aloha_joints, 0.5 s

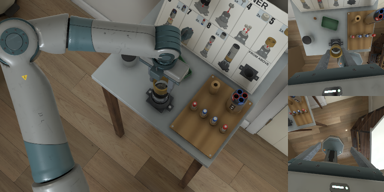R joints 126 20 -80 109 -50 98 -85, 399 -20 330, 0 0 -100, 0 -100 0, 128. L joints -15 117 16 116 114 -78 55, 459 474 151, 0 0 -100, 42 -91 0, 51. Torso joints 619. Camera 202 125 1253, 16 29 -94, 87 -50 -1
[-0.263, 2.050, 0.283, 2.017, 1.985, -1.366, 0.967, 0.40, 2.201, 0.345, -1.397, 1.909, -0.877, 1.704, -1.475, 1.00, 0.619]

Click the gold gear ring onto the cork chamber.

[-0.280, 2.041, 0.272, 2.032, 1.962, -1.341, 0.979, 0.31, 2.201, 0.345, -1.397, 1.909, -0.877, 1.704, -1.475, 1.00, 0.619]
